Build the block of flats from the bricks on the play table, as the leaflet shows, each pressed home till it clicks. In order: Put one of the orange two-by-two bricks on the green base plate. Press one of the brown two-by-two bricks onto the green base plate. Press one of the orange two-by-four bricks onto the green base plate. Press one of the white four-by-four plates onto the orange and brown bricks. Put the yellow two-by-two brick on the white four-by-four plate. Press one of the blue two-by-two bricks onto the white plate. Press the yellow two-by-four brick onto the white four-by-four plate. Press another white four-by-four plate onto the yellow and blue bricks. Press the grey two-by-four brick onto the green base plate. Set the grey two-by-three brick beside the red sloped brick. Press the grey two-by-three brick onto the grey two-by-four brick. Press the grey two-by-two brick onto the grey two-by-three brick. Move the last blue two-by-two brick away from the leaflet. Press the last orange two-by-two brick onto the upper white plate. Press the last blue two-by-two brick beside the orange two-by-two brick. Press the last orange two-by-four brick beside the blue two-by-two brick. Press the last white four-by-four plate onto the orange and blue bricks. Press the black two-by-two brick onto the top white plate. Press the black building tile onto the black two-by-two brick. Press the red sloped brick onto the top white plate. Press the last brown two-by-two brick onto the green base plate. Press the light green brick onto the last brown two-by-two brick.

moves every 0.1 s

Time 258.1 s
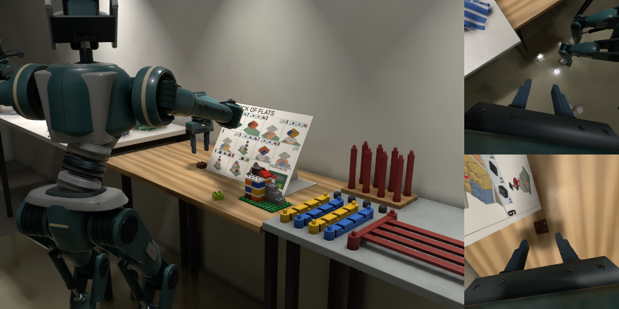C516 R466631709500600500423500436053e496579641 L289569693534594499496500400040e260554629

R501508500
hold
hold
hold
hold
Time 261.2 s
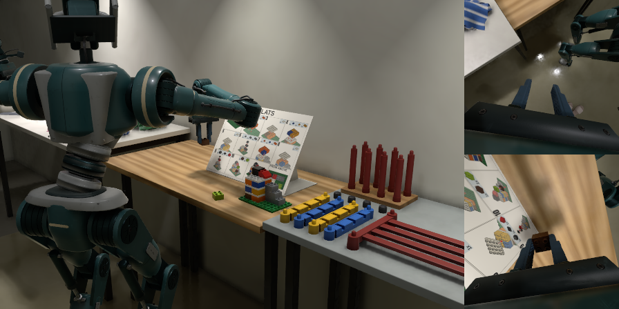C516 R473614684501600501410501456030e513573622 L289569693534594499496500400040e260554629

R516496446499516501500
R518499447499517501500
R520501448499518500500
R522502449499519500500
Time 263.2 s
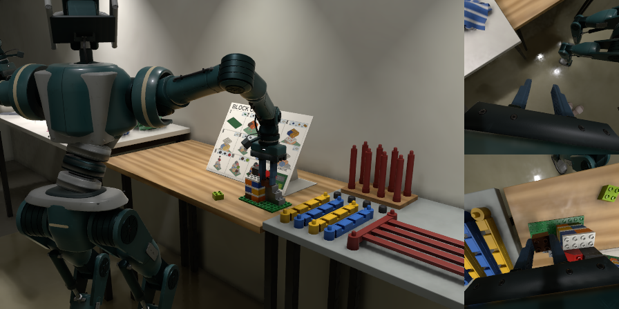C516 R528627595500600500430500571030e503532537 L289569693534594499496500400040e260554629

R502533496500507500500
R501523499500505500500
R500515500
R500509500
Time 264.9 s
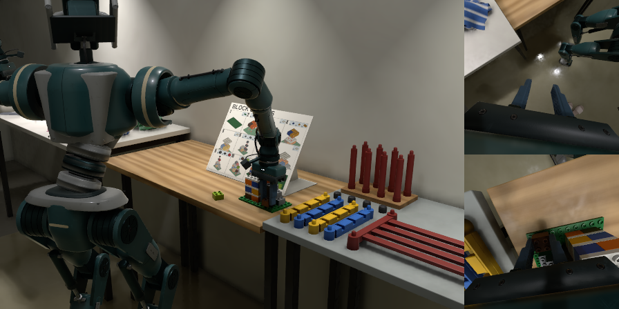C516 R528641594500600500435500576030e509536542 L289569693534594499496500400040e260554629

R500504500
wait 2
R501500500
R500501501
R499502501
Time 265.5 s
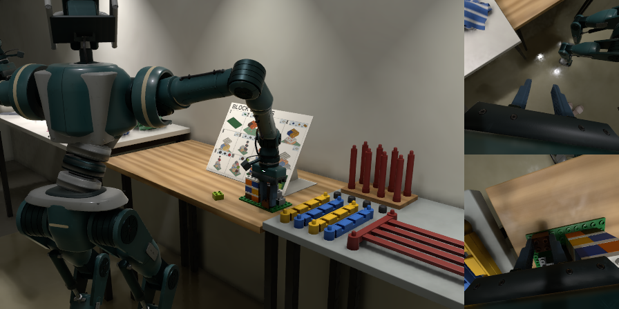C516 R528642594500600500435500576030e509536543 L289569693534594499496500400040e260554629

R499506501
R500510500
R500510500
R500509500
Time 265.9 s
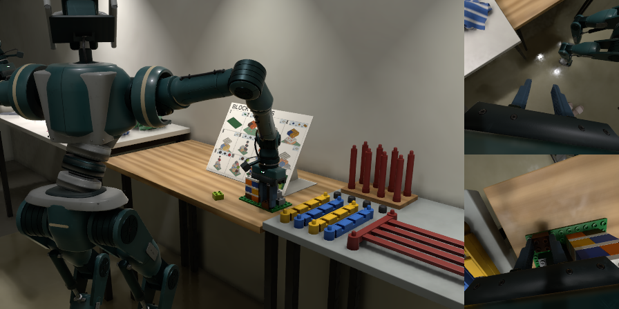C516 R528643594500600500435500576030e510536544 L288569693534594499496500400040e260554629

R500505500
R500501500
R500500500
hold
hold
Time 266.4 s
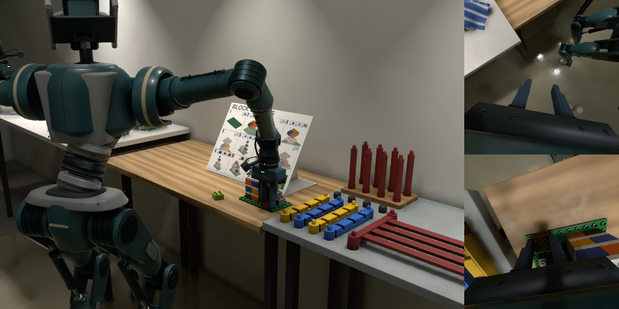C516 R528643594500600500435500576030e510536543 L289569693534594499496500400040e260554629

R500500500500500500510
hold
hold
hold
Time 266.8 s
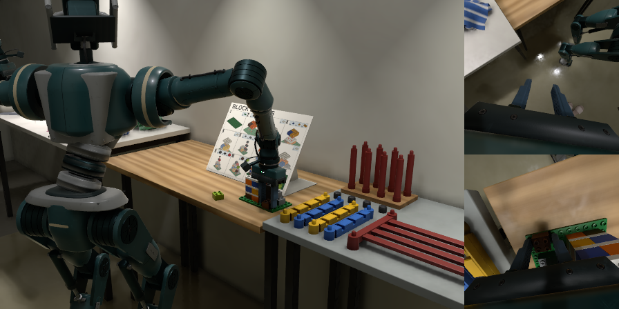C516 R528643594500600500435500576040e510536543 L289569693534594499496500400040e260554629

R499495500
R498486499e492496490
R490479496500501501500
R476478491499503502500
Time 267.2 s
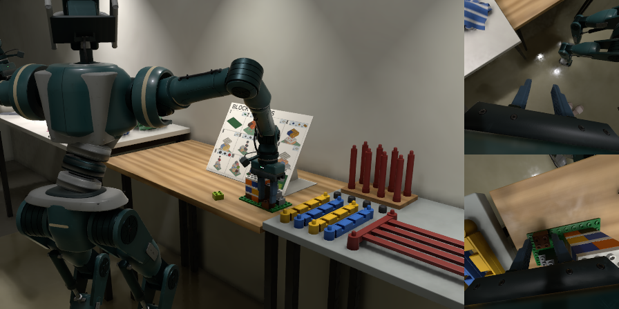C516 R527638593500600500435500576040e506534540 L289569693534594499496500400040e260554629

R463478490497506503513
R455476493496508505500
R453477502496509506500
R453480514495511507500e501501501
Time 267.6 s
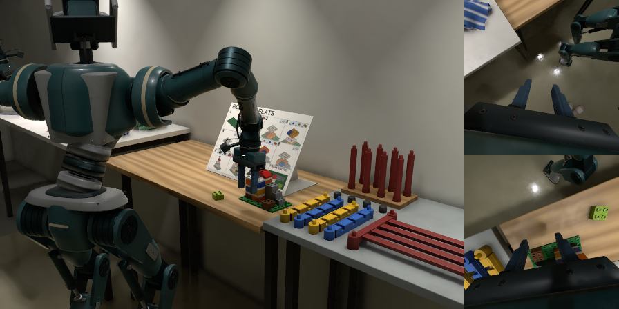C516 R509628591494600496444500583053e500527536 L289569693534594499496500400040e260554629

R458485526495511508500
R463490537496511508500
R469496543497510507500
R475503545498508506500
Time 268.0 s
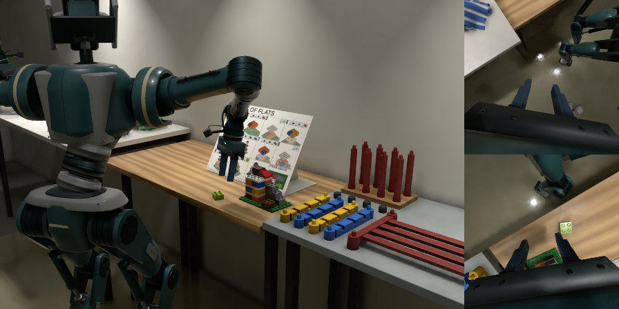C516 R493623606482598492458500591053e509535544 L289569693534594499496500400040e260554629

R482511540498506504500
R489519528499504502500
R495520516
R499516506
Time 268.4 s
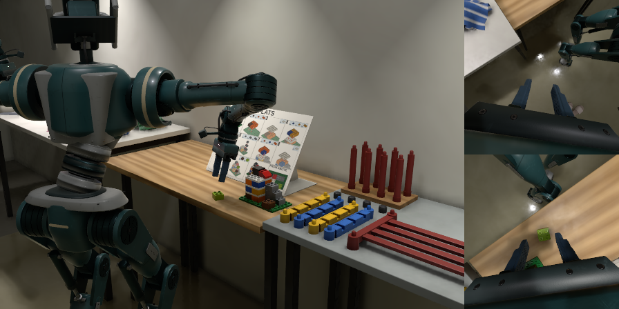C516 R487630618478597491463500593053e519546557 L289569693534594499496500400040e260554629

R500511501
hold
hold
hold
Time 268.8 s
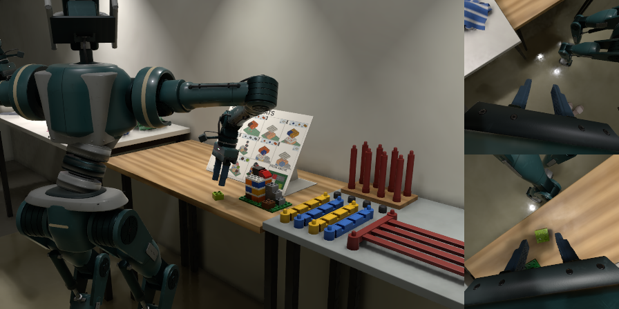C516 R487633619478597491463500593053e519547559 L289569693534594499496500400040e260554629

hold
hold
R499512499500501501500
R498523499
R498525499
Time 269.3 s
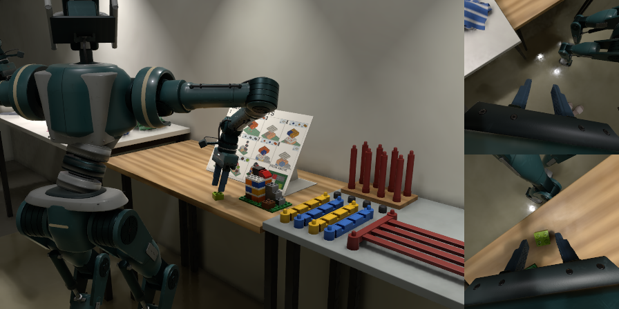C516 R487639619477597491464500593053e520549560 L289569693534594499496500400040e260554629

R499519500
R500512500
R500507500
hold
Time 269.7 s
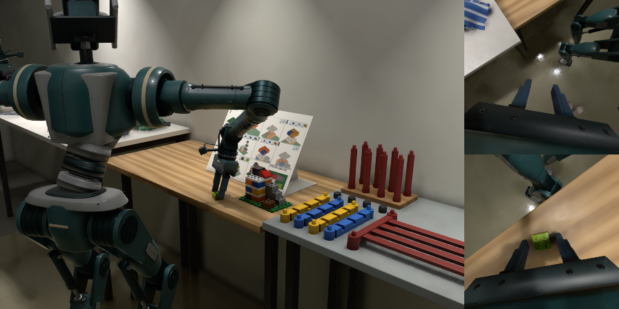C516 R487643619477597491464500593053e521551563 L289569693534594499496500400040e260554629

R500501500
R500500500500500500460
R500500500500500500460
R500500500500500500460
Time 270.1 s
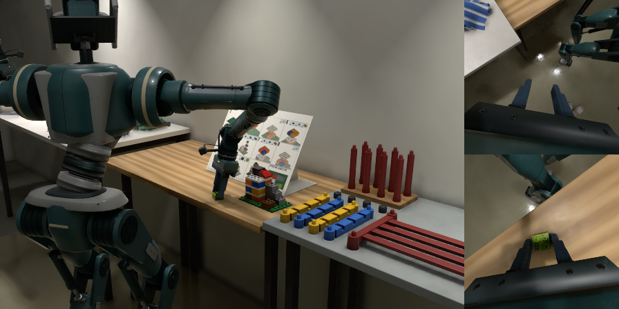C516 R487644618477597491464500593034e521551563 L289569693534594499496500400040e260554629

R500500500500500500461
hold
hold
R500498500
R500490500
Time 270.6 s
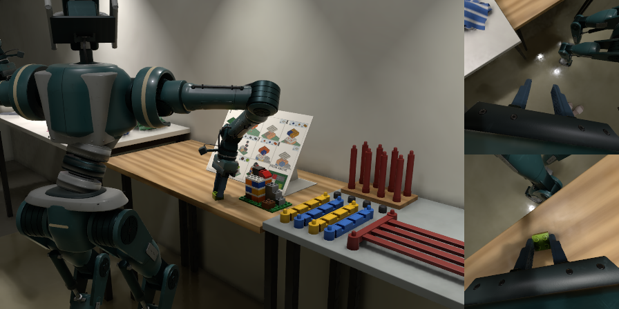C516 R487643618477597491464500593030e521551563 L289569693534594499496500400040e260554629

R501481499
R506475494
R511472488500498500500
R519469479500495500500e483478470
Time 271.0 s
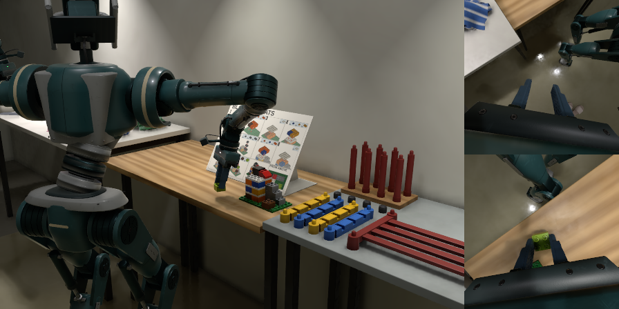C516 R489634616477597491463500593030e518545556 L289569693534594499496500400040e260554629

R526467473500492500500e478474465
R532469469500490500500e475474466
R537474469499488500500
R542482472499488500500
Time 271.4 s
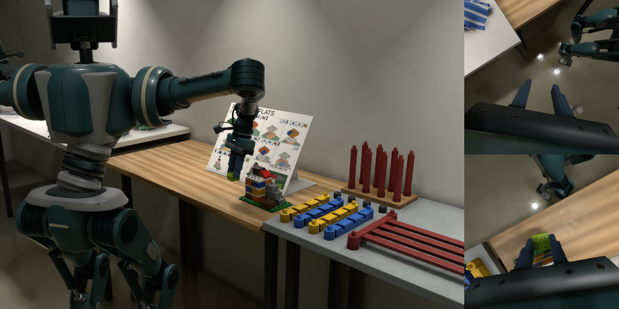C516 R502620603479597488451500587030e508534542 L289569693534594499496500400040e260554629

R547490477500488500500
R549501483500489500500
R547512489500490500500e508509507
R536524494500493500500
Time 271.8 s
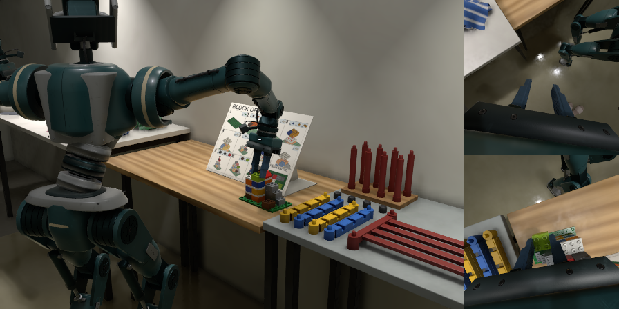C516 R522620595480597485438499578030e507534541 L289569693534594499496500400040e260554629

R523532497500496499500
R511530499
R504522500
R501514500
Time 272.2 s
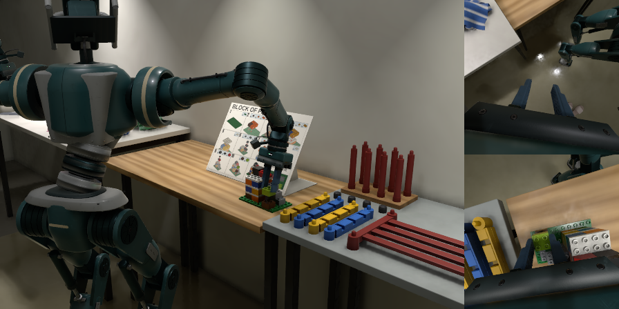C516 R529632595481597484435500576030e512538546 L289569693534594499496500400040e260554629

R500509500
R500505500
R500503500
hold
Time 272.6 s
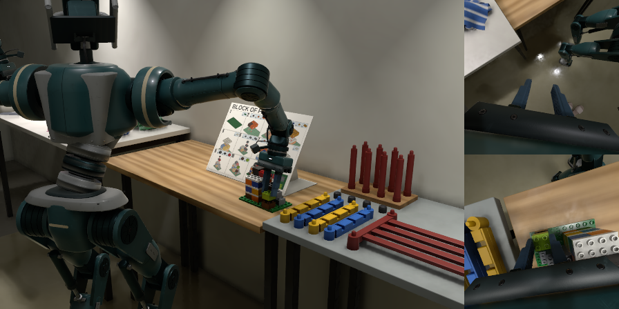C516 R529634594482597485435500576030e512538547 L289569693534594499496500400040e260554629

hold
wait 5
R499501500
R499502500
R499504500
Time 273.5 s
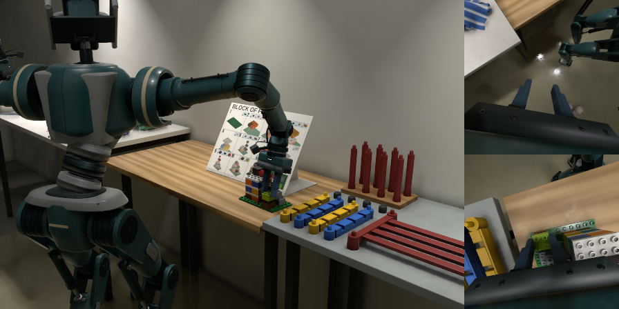C516 R528635595482597485435500576030e513538547 L289569693534594499496500400040e260554629

R500504500
R500503500
R500502501
R499501500
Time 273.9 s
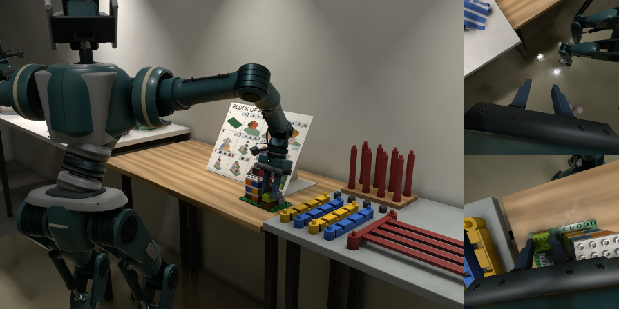C516 R528636595482597484435500576030e513539548 L289569693534594499496500400040e260554629

hold
R500501499
R501502499
R501507499
